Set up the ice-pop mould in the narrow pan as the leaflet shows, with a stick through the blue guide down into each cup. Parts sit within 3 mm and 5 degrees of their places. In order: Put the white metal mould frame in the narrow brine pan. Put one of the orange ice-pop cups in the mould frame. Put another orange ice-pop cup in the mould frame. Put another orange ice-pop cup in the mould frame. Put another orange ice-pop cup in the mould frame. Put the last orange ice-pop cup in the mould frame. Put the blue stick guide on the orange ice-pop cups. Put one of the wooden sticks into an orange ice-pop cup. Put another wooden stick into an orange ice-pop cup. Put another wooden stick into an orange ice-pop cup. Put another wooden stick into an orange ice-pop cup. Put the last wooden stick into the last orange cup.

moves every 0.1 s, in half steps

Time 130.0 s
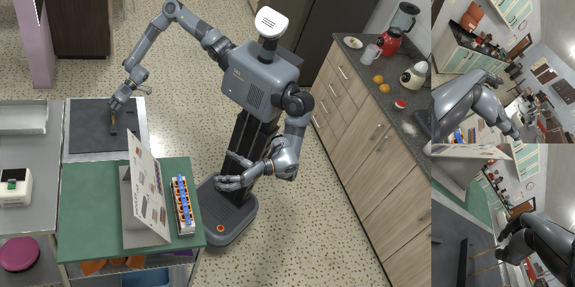C548 R434836583452585478475463411005t517530624i525560625m506543575r487540567e494734656 L550746446408516536534486593096t517513622i529394623m506393625r482393621e633808499

Rt500504500i500494500
Rt499506500i499494500
Rt499506499i499494499
R500500500t500506500
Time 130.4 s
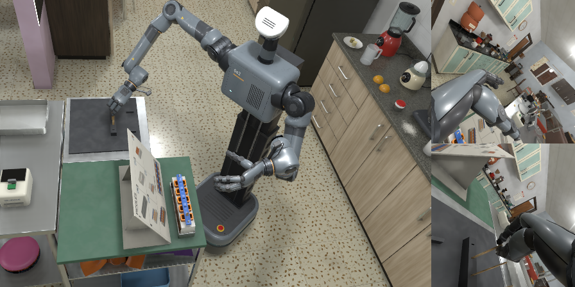C548 R434837583452585479475463410000t516536624i524553625m506543575r487540567e494735657 L551747446408516536534486593096t517513622i529394623m506393625r482393621e633808499

Rt500505500
Rt501502499
Rt501505498i500494498m500500498r500500498
Ri499492497m500500497r500500497
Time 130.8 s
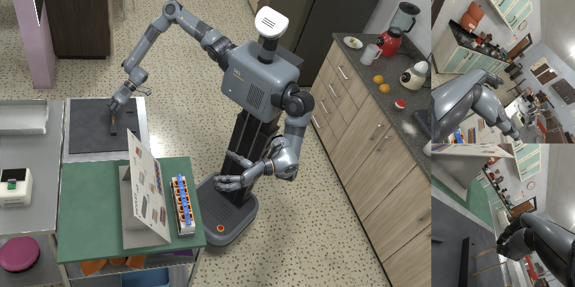C548 R434837583452585479475463410000t516538624i524552625m506543574r487540566e494735657 L550747446408516536534486593096t517513622i529394623m506393625r482393621e633808499

Rt501506498m500500497
Rm500500497r500500497
Rm500500497r500500497
Rm500500497r500500497
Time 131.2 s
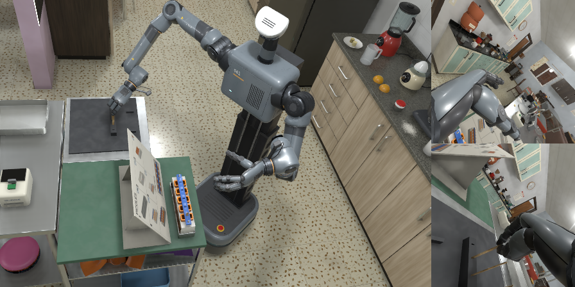C548 R434837583452585479475463410000t516538623i524550624m506544570r487540562e494735657 L550747446408516536534486593096t517513622i529394623m506393625r482393621e633808499

Rm500500497r500500497
Re495492491
Rm500500497r500501498
Re493490490
